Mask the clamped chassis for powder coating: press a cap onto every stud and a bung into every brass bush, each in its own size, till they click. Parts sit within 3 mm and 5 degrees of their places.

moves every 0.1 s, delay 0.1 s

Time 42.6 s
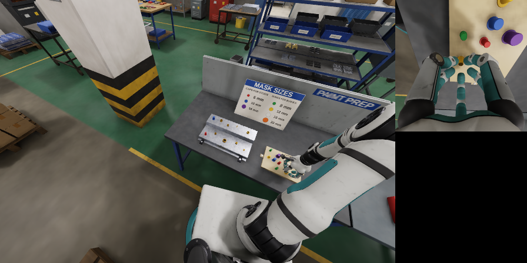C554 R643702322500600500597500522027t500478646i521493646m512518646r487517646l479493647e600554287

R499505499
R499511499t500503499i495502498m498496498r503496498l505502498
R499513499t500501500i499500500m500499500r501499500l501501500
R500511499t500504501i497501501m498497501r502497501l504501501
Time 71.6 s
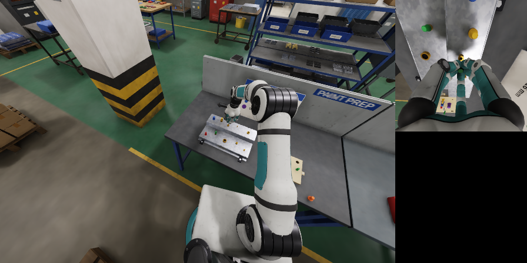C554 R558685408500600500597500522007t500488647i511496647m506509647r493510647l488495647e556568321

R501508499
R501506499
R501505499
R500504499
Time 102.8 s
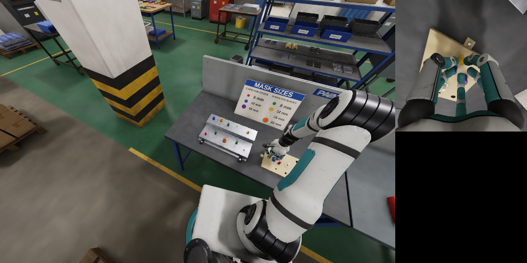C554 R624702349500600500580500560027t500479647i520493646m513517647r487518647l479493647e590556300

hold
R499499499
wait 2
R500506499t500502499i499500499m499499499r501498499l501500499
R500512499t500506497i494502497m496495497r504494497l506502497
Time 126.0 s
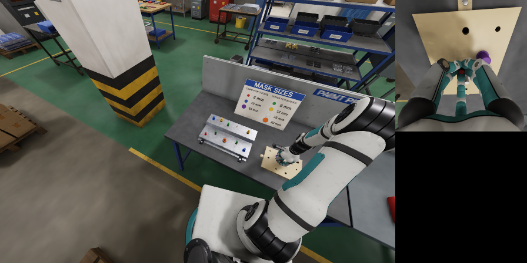C554 R637704338500600500600500508008t500489647i512496647m508510647r492510646l489496647e598559296

R490454507509500492500i492502495
R484455513511499491500
R476461522513498491500
R471469529513498492500
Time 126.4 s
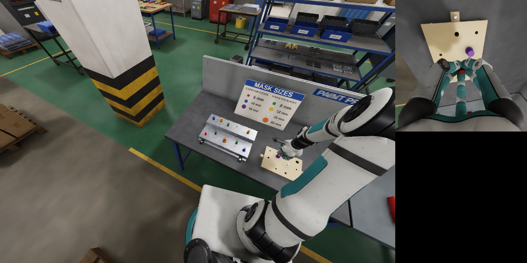C554 R632685343512598514599487508008t500489647i512496647m508510647r492510646l489497647e586545287

R467480534510497496500
R465489537506497499500
R464495539504497501500
R463498539503498502500
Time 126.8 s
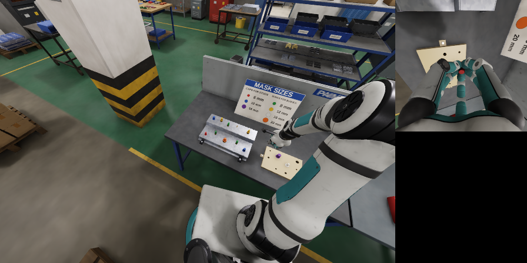C554 R618677359517595527597480510008t500489647i512496647m508510647r492510646l489496647e575540284

R463500538503498503500
R464499538502498503500
R464499539500498504500
R464499539496498505500
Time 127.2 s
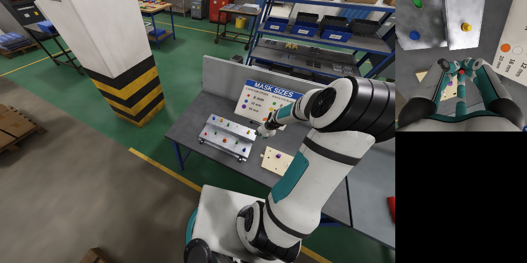C554 R602677376512595530598483512008t500489647i512496647m508510647r492510646l489496647e570543291

R465500539491498506500
R466500538487498506500
R467501537485497506500
R469503535485496505500
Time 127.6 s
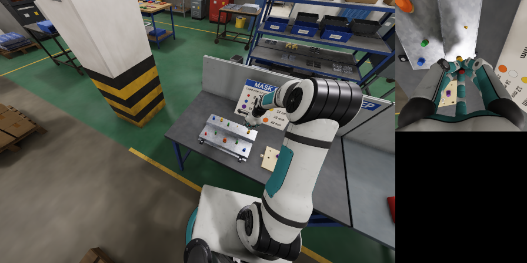C554 R586678393504599515598493517008t500489647i512496647m508510647r492510646l489496647e567550303

R473507529489497503500
R479510522493497501500
R488511512
R496510505500499501500
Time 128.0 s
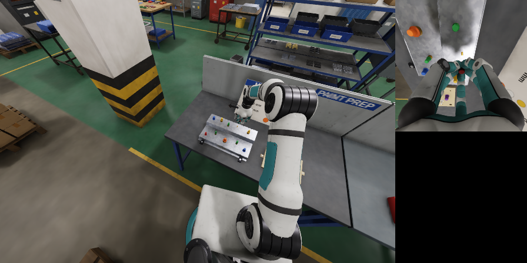C554 R575682404501600500597499522008t500489647i512496647m508510647r492510646l489496647e563564317

hold
R501501499
hold
Rl509504495
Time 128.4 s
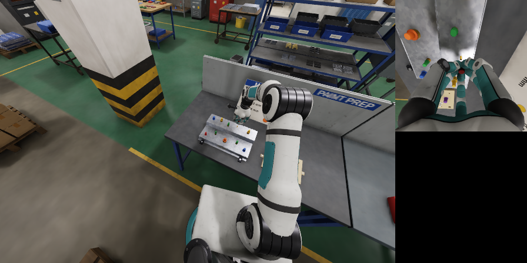C554 R574684405500600500597500523008t500489647i512496647m508510647r492510646l489496647e563566319

hold
hold
R502499498
hold
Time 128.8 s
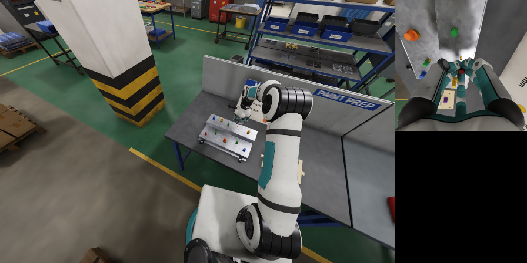C554 R574684405500600500597500523008t500489647i512496647m508510647r493511646l489497647e563566319

R502498498
hold
R501499499
hold
hold
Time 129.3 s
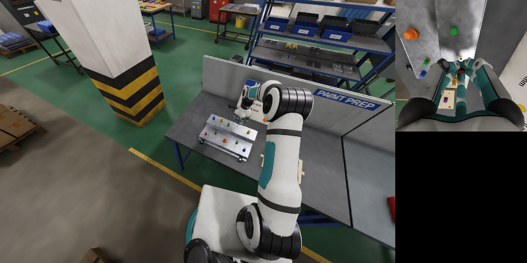C554 R575684404500600500597500523008t500489647i512496647m508510647r493511646l489497647e563566319

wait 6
R500505498499500499500
R499511498
R500513499
R501510499
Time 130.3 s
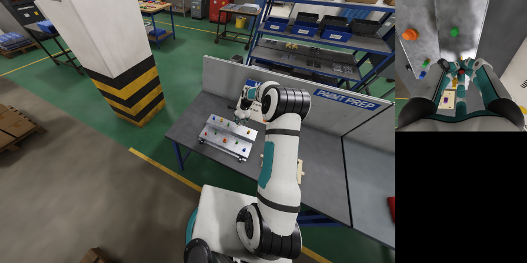C554 R574687404501600499597499523008t500489647i512496647m508510647r493511646l489497647e563568320

R501507498
R501505498t500505498i492502496m494491494r505495496l510504494
R501503499
R501503499
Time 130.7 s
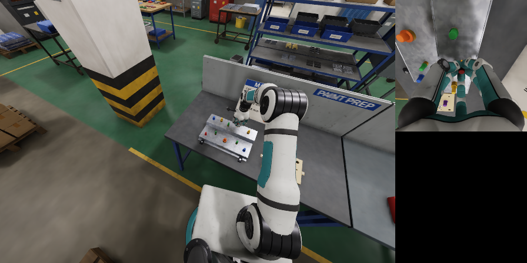C554 R574690404501600499597499523008t500489647i512496647m508510647r493511646l489497647e563570321

hold
hold
hold
R500503499t500508495i488505493m491489492r506492494l514504491
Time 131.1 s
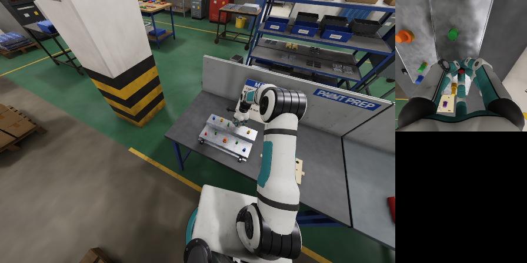C554 R574691404501600499597499523008t500489647i512496647m508510647r493511646l489497647e563570321

R500507499t500510494i486505491m490488490r507490493l516505490
R501509499m490487490
R501508498
R501507498i487505492r508490493
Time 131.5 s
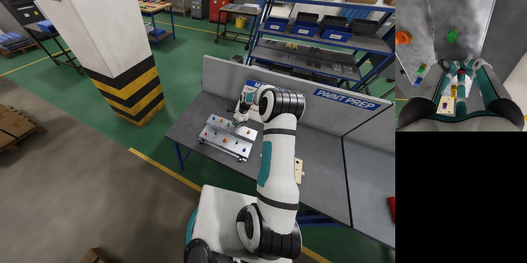C554 R574694404501600499597499523007t500490647i511496646m508510647r493510646l490497647e563572322

R501507498
hold
R501506499
hold
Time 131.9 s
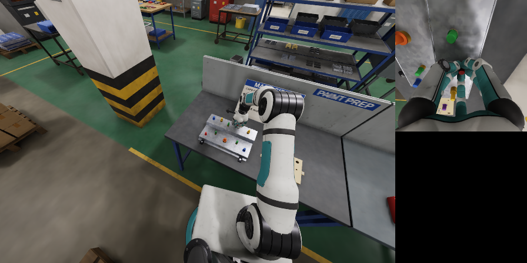C554 R575695405501600500597499523007t500490646i511496646m508510646r493510646l489497647e564572324

hold
R501503498
R501501498
R501498498
R501496498m490488491r508491493l516503490
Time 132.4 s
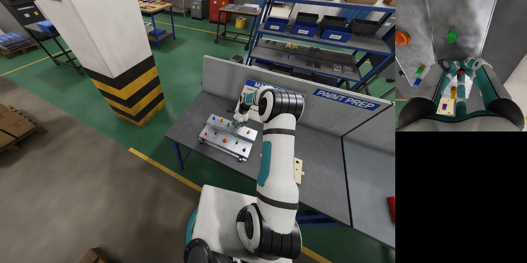C554 R574695405501600499597499523007t500490646i511496646m508510646r493510646l489497647e563572323

hold
hold
Rt500504498i494503497m495494496r504495497l508502496
R501498499t500501500i499500500m500499500r500499500l500501500
R501497499t500499500i500500499m500501500r499500500l499500500
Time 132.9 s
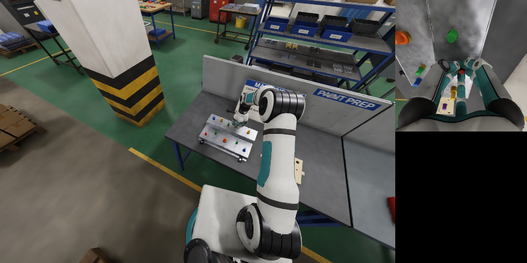C554 R574695404501600499597499523008t500490647i511496647m508510647r493510646l490496647e563572322

R500495499i500500499r500501499
R500489499t500500499i500500499m500501499r500501499l500500499
R501480498t500502499i499501499m499499499r501499499l501501499
R505469493503501500500t500498499i502499500m501501499r499501500l498500499
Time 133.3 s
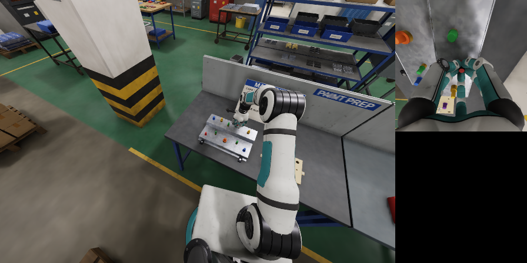C554 R574693404501600499597499523012t500488647i513496647m509512647r492512646l487496648e563571322

R511461487505502499500t500493500i506498500m504504500r496505500l494498500
R518461478508504499500t500490500i509497500m506508500r494508501l491496500
R524467471510505498500t500488500i511497500m507509500r493510500l489496500
R529473466511506498500t500489500i512496500m507510500r492510500l489496500
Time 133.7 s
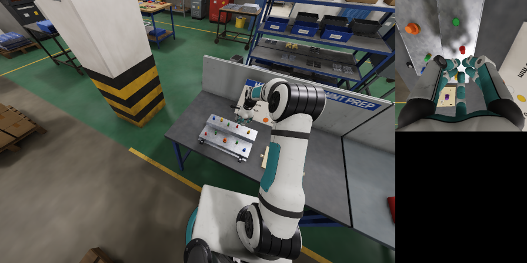C554 R579678399502600507598497519021t500482647i517494646m511515646r489515646l483495647e564558312

R531479464510507498500t500489500i512496500m507510500r492510500l489496500
R532483462509508498500t500490500i510497500m506509500r493509500l489496500
R533486462507509498500i506498501m503505501r496505501
R533488461506509498500r499502500l496499500
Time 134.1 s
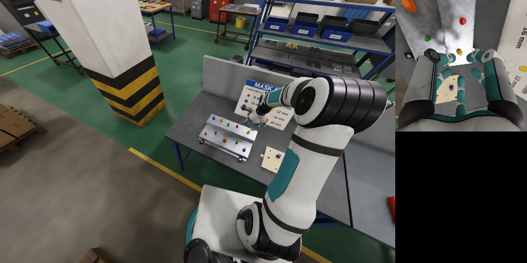C554 R592668385506597522599492508049t500468646i531490646m519526646r480527646l470490647e566544295

R533491461505509498500
R532492462503509499500r501500500
R530493465502509499500
R526495471501508499500
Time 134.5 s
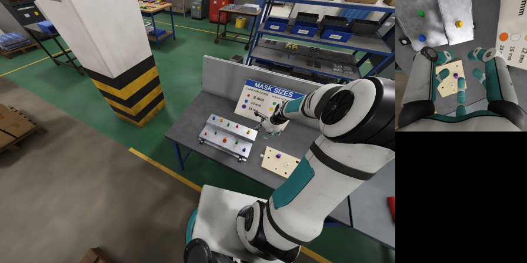C554 R606664370512595528599490494055t500465646i533489647m521529647r479529646l467489647e568538282

R521497476500507499500
R515497482500505499500
R509498488500503500500
R504499494
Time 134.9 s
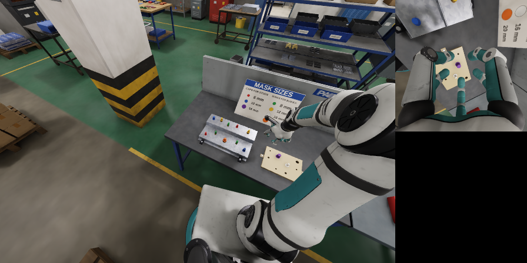C554 R615663360515595528598489484055t500465646i534489647m521529647r479529646l467489647e569535276

hold
hold
hold
hold
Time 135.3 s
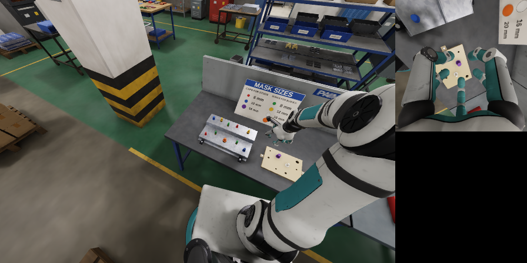C554 R616663358515595528598489483055t500465646i534489647m521529647r479529646l467489647e569535275

hold
hold
hold
hold
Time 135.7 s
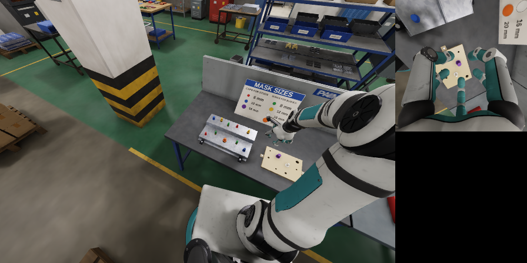C554 R616663358515595528598489483055t500465646i534489647m521529647r479529646l467489647e569535275

hold
hold
hold
hold
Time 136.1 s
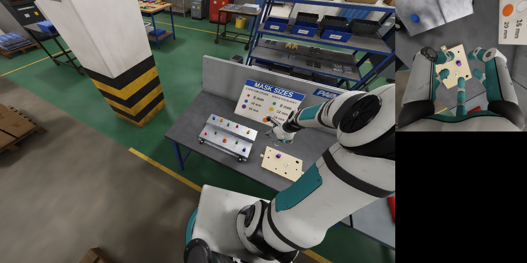C554 R616663358515595528598489483055t500465646i534489647m521529647r479529646l467489647e569535275

done
